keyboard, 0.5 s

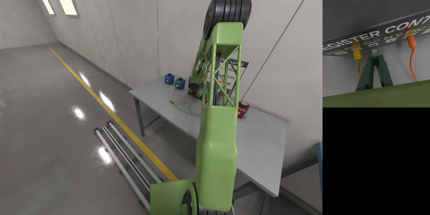R 349 611 851, 38 85 37, 71 0 -71, 15. Base. Head -7 41. Camera 654, 0 66 75, 100 0 0

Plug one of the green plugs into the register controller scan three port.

> d9 w8 x7
